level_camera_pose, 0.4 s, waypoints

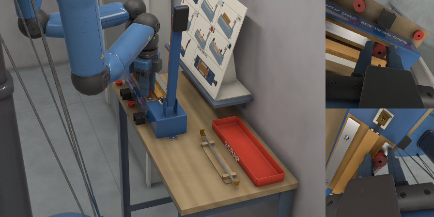R -46 878 1516, 0 100 0, -44 0 -90, 29. L -88 878 1639, 0 100 0, -56 0 83, 29. Base. Camera 974, 0 53 85, 100 0 0
R489720629500600500456500410029 L478719660500600500444500583029 B500500500

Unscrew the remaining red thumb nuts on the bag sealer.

R488719629500600500456500410013 L478720660500600500444500583013
